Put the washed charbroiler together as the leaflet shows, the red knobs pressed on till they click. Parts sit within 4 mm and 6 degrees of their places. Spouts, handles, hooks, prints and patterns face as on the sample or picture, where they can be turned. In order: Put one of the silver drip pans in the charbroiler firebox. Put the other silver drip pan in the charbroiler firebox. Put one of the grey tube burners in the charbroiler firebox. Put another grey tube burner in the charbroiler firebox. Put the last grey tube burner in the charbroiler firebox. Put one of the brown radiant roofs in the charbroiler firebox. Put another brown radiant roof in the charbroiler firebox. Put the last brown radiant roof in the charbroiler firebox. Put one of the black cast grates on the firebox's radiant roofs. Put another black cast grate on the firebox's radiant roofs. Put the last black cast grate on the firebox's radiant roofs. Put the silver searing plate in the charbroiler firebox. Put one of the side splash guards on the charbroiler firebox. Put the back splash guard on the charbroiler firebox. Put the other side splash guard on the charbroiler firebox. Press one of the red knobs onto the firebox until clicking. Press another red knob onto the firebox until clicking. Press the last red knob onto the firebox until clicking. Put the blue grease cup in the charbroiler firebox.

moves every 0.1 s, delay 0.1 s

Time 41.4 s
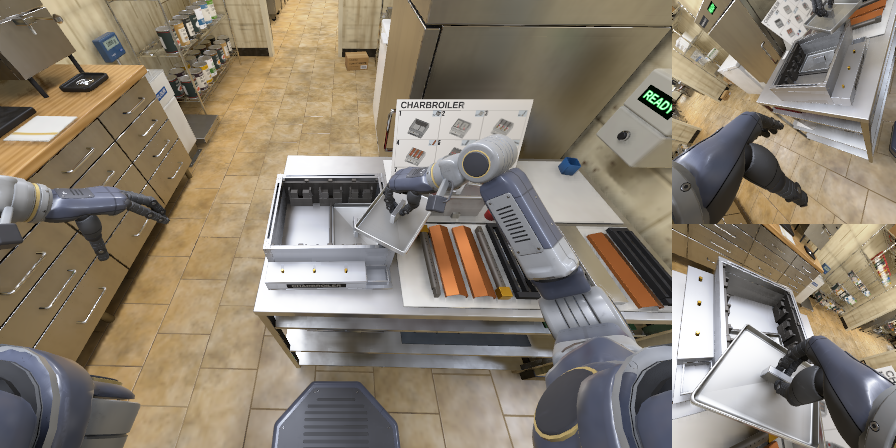C552 R536621352503600506419499559007t515538624i523559626m506560625r490543556l478542551e598608282 L401607322500600500436500423096t515512623i521394624m504394625r487393622l472396602e383600241 E500552

R443498512502482500500e472483536
R443498512502481501500e469482534
R444499512501482501500t503519493m500491496e464483532
R445499512501482501500e459483529
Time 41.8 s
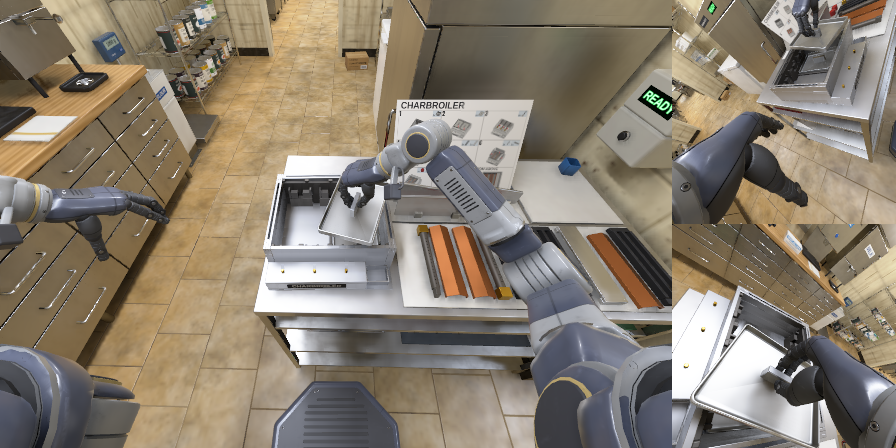C552 R510621357501600508406498533007t515538624i523559626m506560625r490543556l478542551e586601298 L401607322500600500436500423096t515512623i521394624m504394625r487393622l472396602e383600241 E500552

R447499512502483501500e456483525
R455502510502485501500e460485519
R465505508501488501500e466489512
R480507505501493501500e478495506
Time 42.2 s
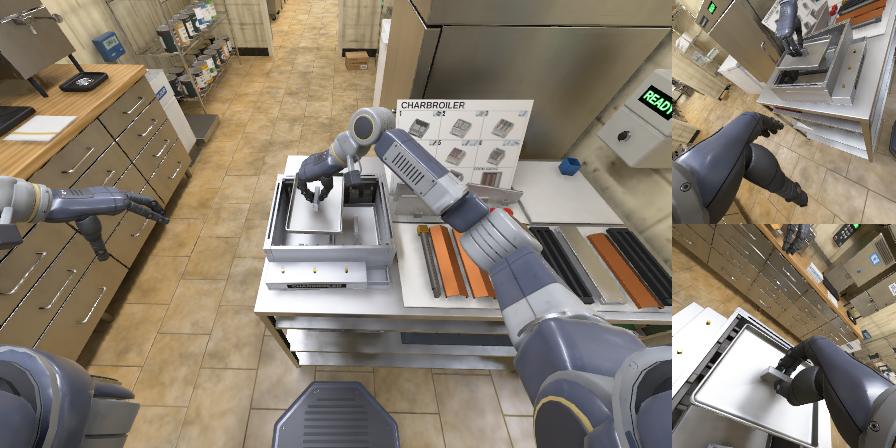C552 R487622363499600509400498508007t515537624i523558626m506560625r490543556l478542551e568594309 L401608322500600500436500423096t515512623i521394624m504394625r487393622l472396602e384600241 E500552

R492507501501497501500
R499504500
R501500499
hold
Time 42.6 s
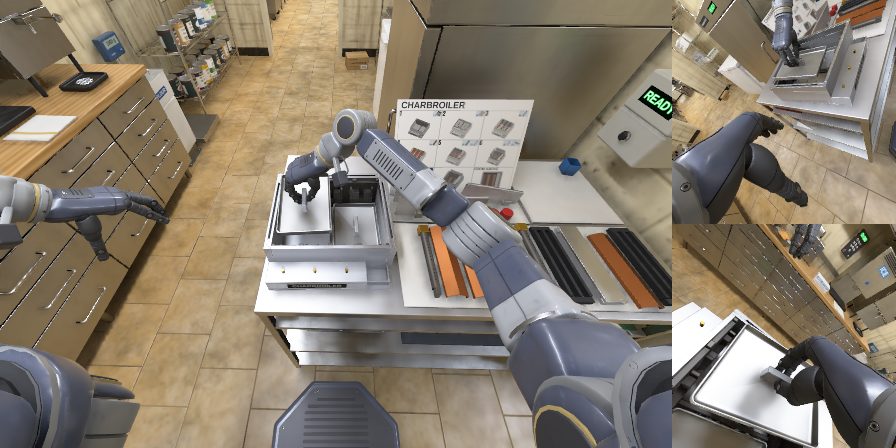C552 R481625364497600510400497501007t515537624i523558626m506560625r490543556l478542551e562593310 L401607322500600500436500423096t515512623i521394624m504394625r487393622l472396602e383600241 E500552

hold
hold
hold
hold
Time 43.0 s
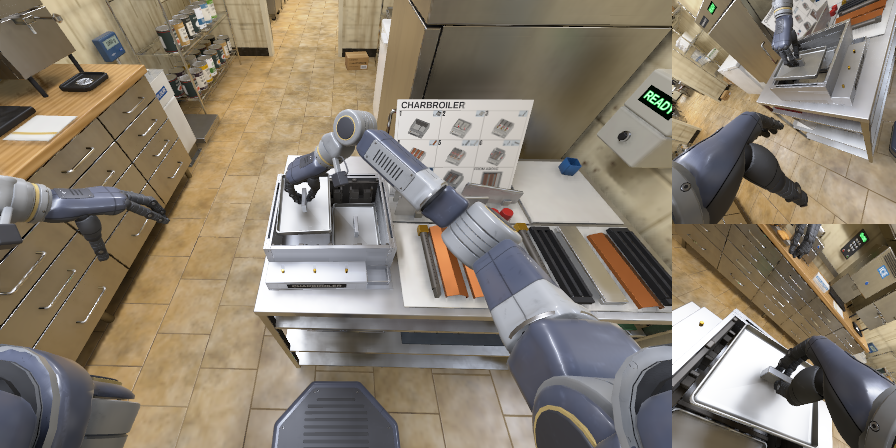C552 R481625364497599510400497501007t515537624i523558626m506560625r490543556l478542551e562593310 L401607322500600500436500423096t515512623i521394624m504394625r487393622l472396602e383600241 E500552

hold
hold
R503499498
hold
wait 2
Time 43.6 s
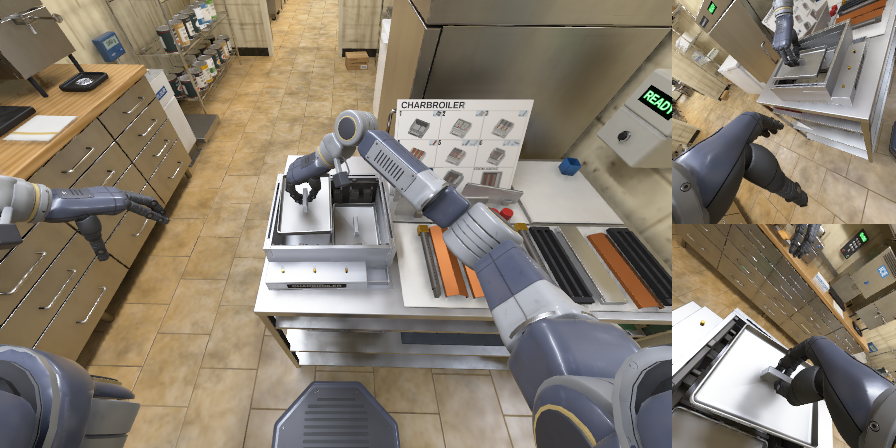C552 R481625364497599510400497501007t515537624i523558626m506560625r490543556l478542551e563593310 L401607322500600500436500423096t515512623i521394624m504394625r487393622l472396602e383600241 E500552

R501502498
R501506498
R502510498
R502512499
R502512499t504519493
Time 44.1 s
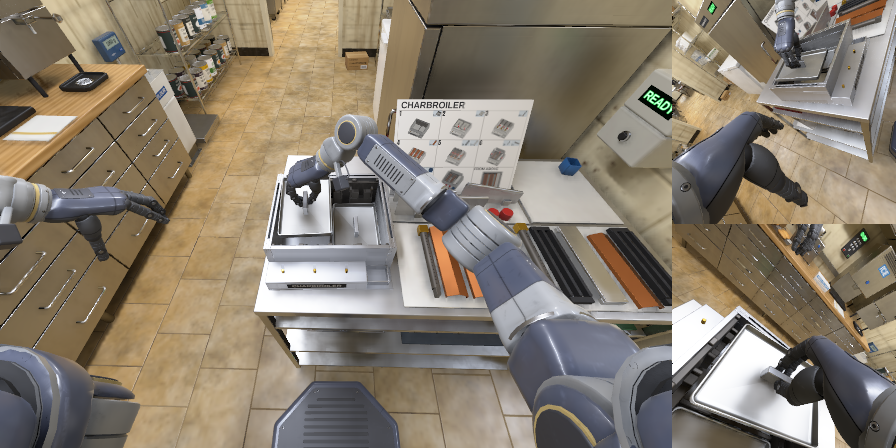C552 R481628364497599510400497501007t515537624i523558626m506560625r490543556l478542551e563595309 L401607322500600500436500423096t515512623i521394624m504394625r487393622l472396602e383600241 E500552

R501511498
R501508498
R501505498
R501503495
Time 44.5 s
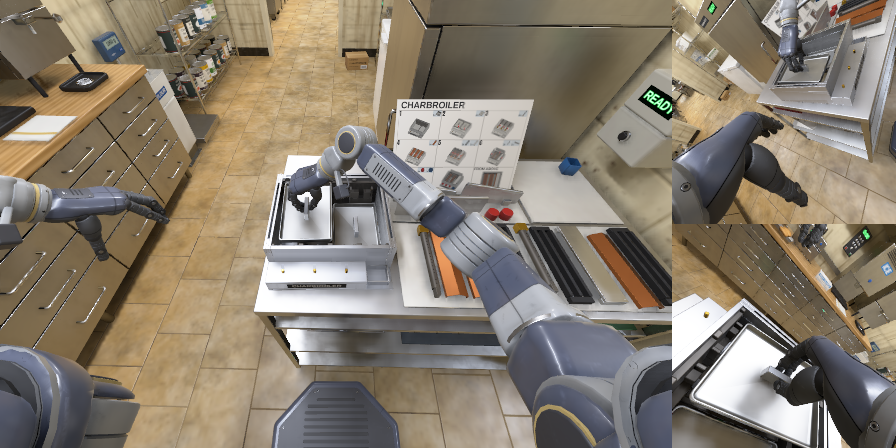C552 R481634364497599510400497501007t515537624i523558626m506559625r490543556l478542551e562597308 L401607322500600500436500423096t515512623i521394624m504394625r487393622l472396602e383600241 E500552

R501503493
R501507496497500500500
R500512499494499500500
R498518499494499500500
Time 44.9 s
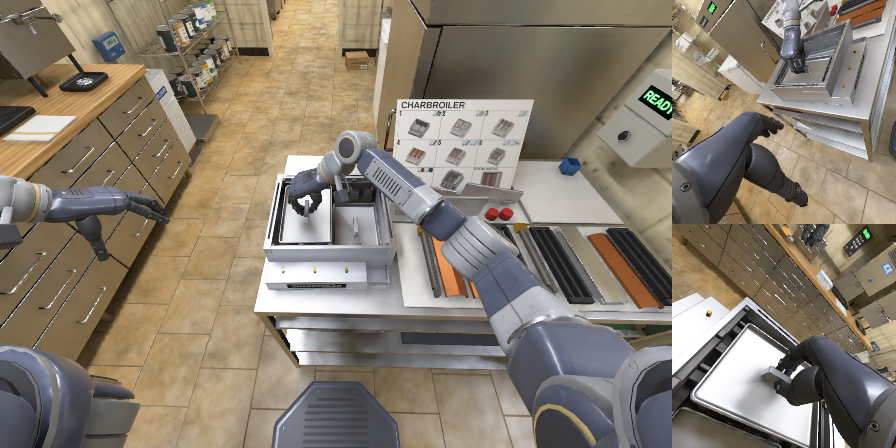C552 R481636363497600508400497502007t515537624i523558626m506559625r490543556l478542551e562598307 L401607322500600500436500423096t515512623i521394624m504394625r487393622l472396602e383600241 E500552

R497522498496500500500
R496524498497500500500
R496523498497500500500
R497516498
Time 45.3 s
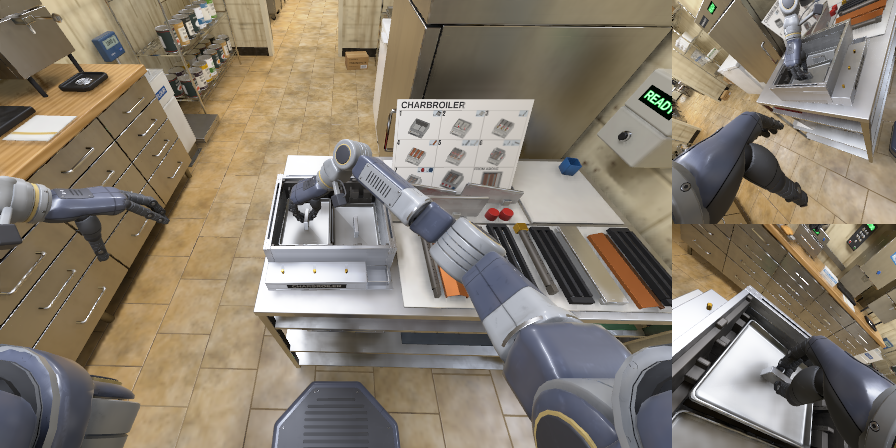C552 R480646364497600501400497502007t515537624i523558625m506559625r490543556l478542551e557600307 L401607322500600500436500423096t515512623i521394624m504394625r487393622l472396602e383600240 E500552

R499510498499499500500e494498501
R502508498e497498501
R503508498500500500500
R503508498
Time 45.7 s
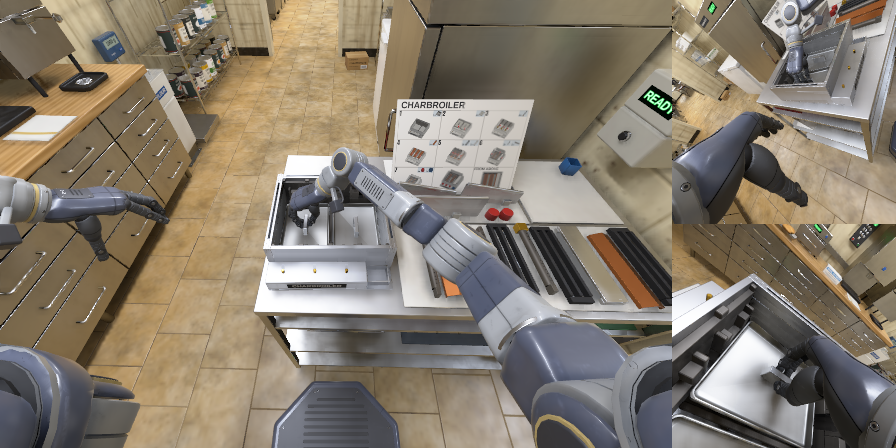C552 R479652364497600499400497501007t515537624i523558625m506559624r490543556l478542551e555600307 L401607322500600500436500423096t515512623i521394624m504394625r487393622l472396602e384600241 E500552

R503506498
hold
hold
R501499499
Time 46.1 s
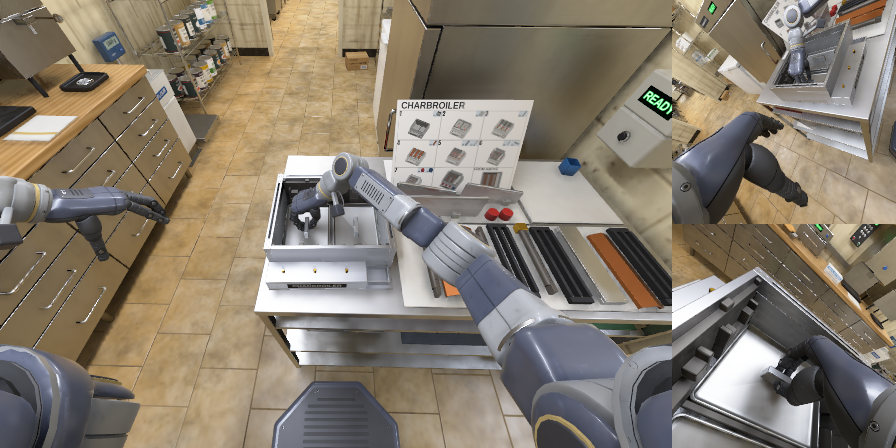C552 R480654364497600499400497501007t515537624i523558625m506559624r490543556l478542551e555601307 L401607322500600500436500423096t515512623i521394624m504394625r487393622l472396602e384600241 E500552

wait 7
Rt504519493
R502500499t502509497i499494498m499496498
R503501499t500499500i500501500m500501500
Rt500498500i500502500m500502500
R503501499t500497500i500502500m500502500
Rt500496500i500503500m500503500
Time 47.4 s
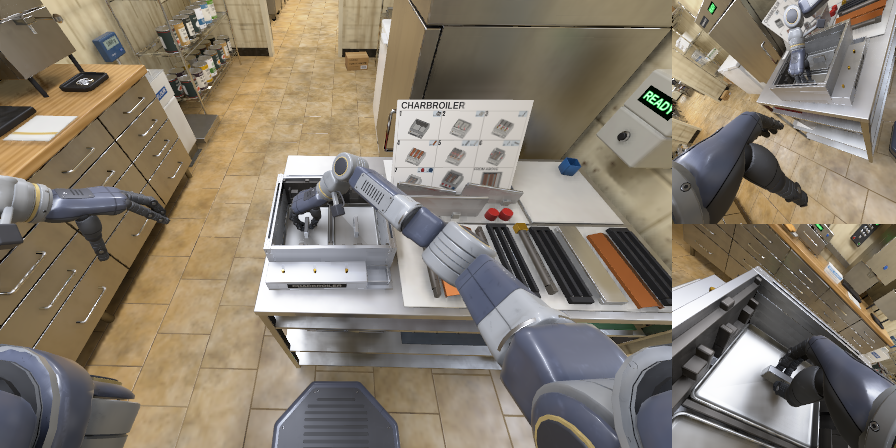C552 R480655364497600499400497501011t515535624i524561626m506561625r490543556l478542551e555601307 L401607322500600500436500423096t515512623i521394624m504394625r487393622l472396602e384600241 E500552

Rt500491500i500507499m500508500r500499502l500499501
Ri500507499m500509500r500497504l501497503
Ri500504500m500504501r500497504l500498505
Rm500499500r500499506l500499503
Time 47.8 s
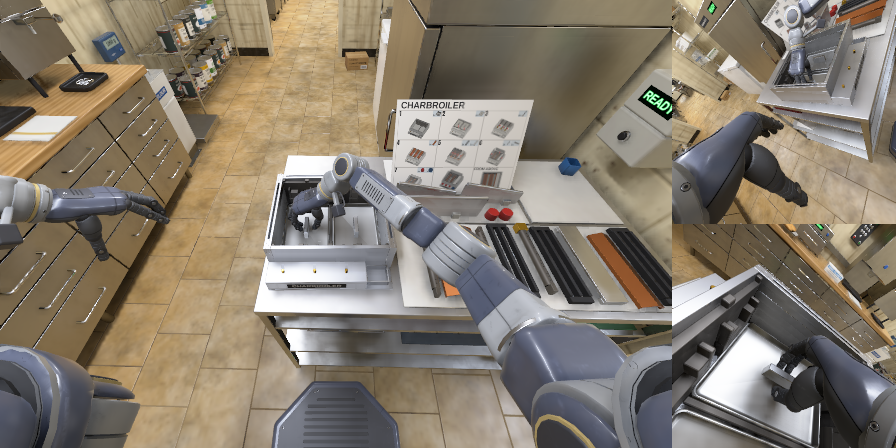C552 R480655364497600499400497501027t515527624i524568625m506570625r490541559l479539554e555601307 L401607322500600500436500423096t515512623i521394624m504394625r487393622l472396602e383600241 E500552

Rm500498500r500500504l500500502
Rr500501503l501500502
Rr500500502
Rr500500502l500500502
Rl500500502
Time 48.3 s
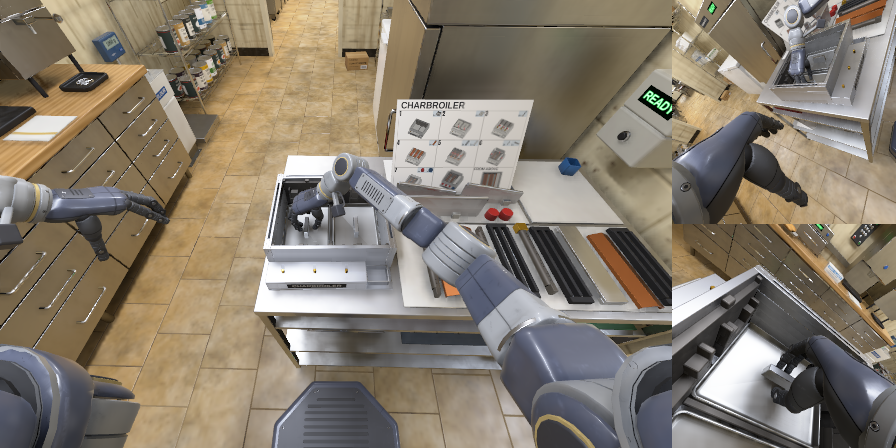C552 R480655364497600499400497501027t515526624i524568626m506568625r490540565l479539558e555601307 L401607322500600500436500423096t515512623i521394624m504394625r487393622l472396602e383600241 E500552

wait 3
Ri500499500
R501496498t500503500i500498500
R502490498t501509498i500495499m500496499r500500498l500500499
R504477498t500503500i500498500m500499500r499500500l501500500
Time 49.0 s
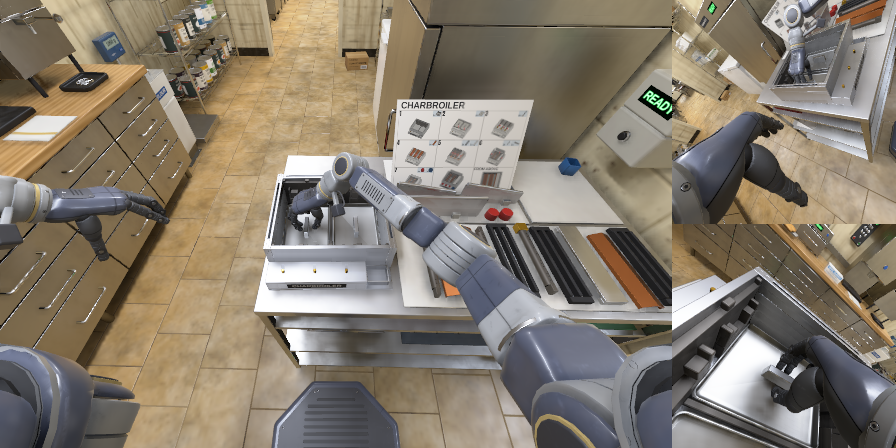C552 R480654364497600499400497501025t515527624i524567625m506568625r490540566l479539559e555601307 L401607322500600500436500423096t515512623i521394624m504394625r487393622l472396602e383600241 E500552

R506464499500502500500t500497500i500501500r500500501l500500501
R515454498500508500500m500501501
R526450496500514500500i500502500e534494499
R540458494500521500500e544499492
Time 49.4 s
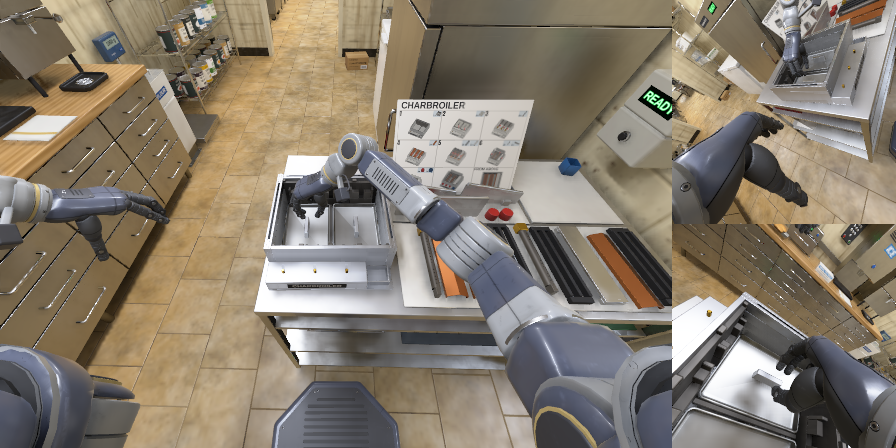C552 R485637363497600500401497510025t515527624i524566625m506567625r490540566l478539560e561599307 L401608322500600500436500423096t515512623i521394624m504394625r487393622l472396602e384600241 E500552

R550469493499527501500
R555483492499530501500
R556493492500531501500
R555498492500531501500
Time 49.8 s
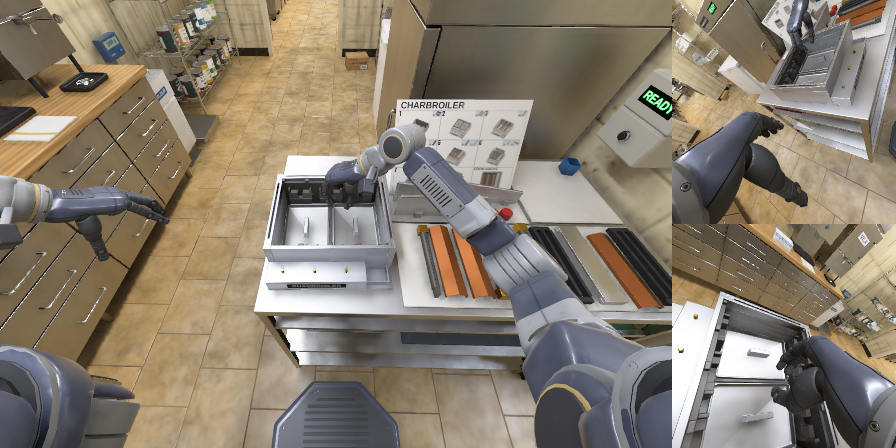C552 R506626361497600501413496549026t515526624i524567625m506567625r490540566l478539560e581602300 L401607322500600500436500423096t515512623i521394624m504394625r487393622l472396602e383600241 E500552

R555500492500531500500
R556500492500531500500e523514468
R556500493501531500500
R557500493500531499500
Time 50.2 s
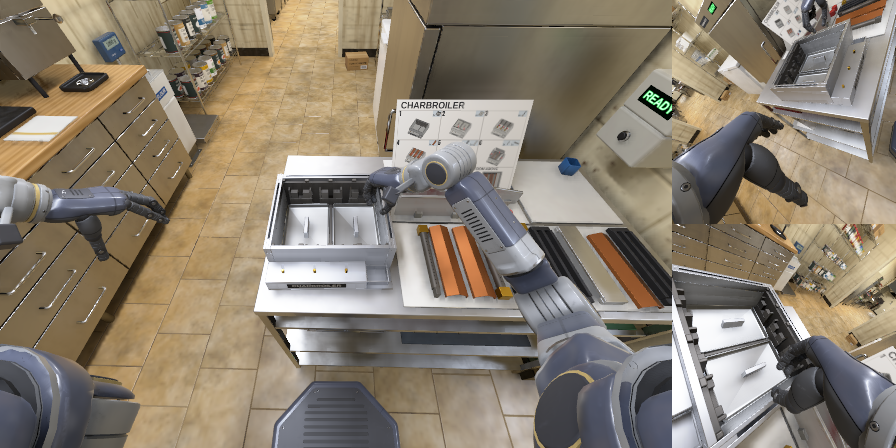C552 R531626358496600504445495584026t515526624i524567625m506567625r490540566l478539560e593610285 L401607322500600500436500423096t515512623i521394624m504394625r487393622l472396602e383600241 E500552

R556500492500531500500
R556500493500531500500
R556500493500531499500e505507480
R556500493500531499500e505505483
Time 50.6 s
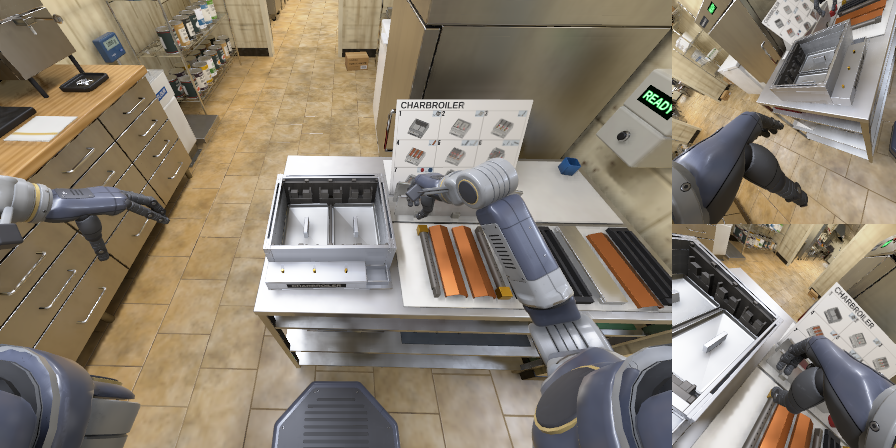C552 R555626356498600506490494599026t515526624i524567625m506567625r490540566l478539560e597617272 L401607322500600500436500423096t515512623i521394624m504394625r487393622l472396602e383600241 E500552

R556500493501531499500e503505486
R555500493500531499500e501504490
R555500493500531499500e502501494
R556500494500531499500e503499497
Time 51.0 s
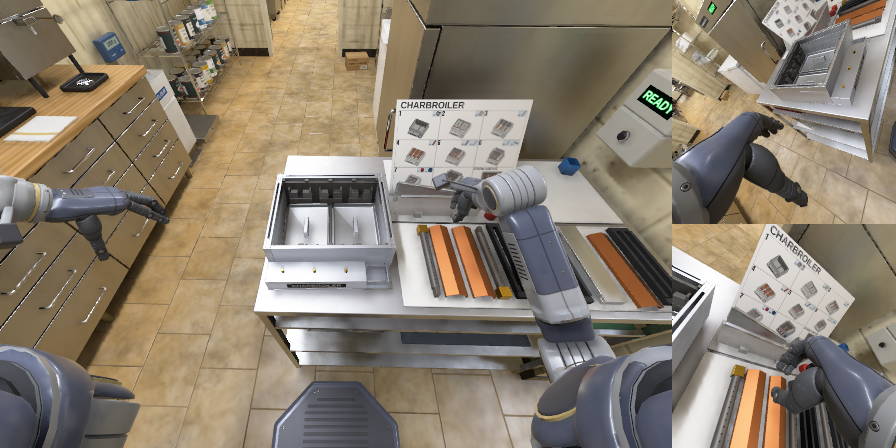C552 R580626353502600507537493593026t515526624i524567625m506567625r490540566l478539560e598619265 L401607322500600500436500423096t515512623i521394624m504394625r487393622l472396602e383600241 E500552

R556500494500531499500e503498500
R556500493500531499500e504496502
R556502493500531499500e505494504
R556507493500531498500e504495505
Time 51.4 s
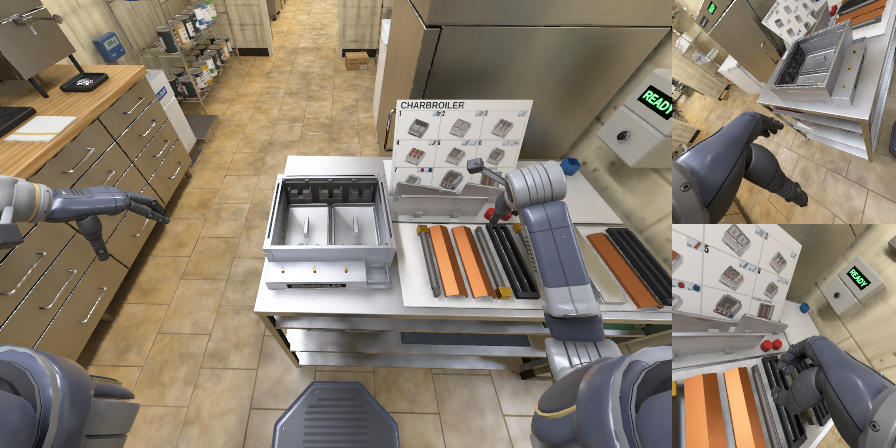C552 R605626350506600505575492565026t515526624i524567625m506567625r490540566l478539560e599618265 L401607322500600500436500423096t515512623i521394624m504394625r487393622l472396602e383600241 E500552

R555515494500531498500e502496505
R555528494501531499500e500498505
R553537494501530499500e499499505
R546539494500525499500
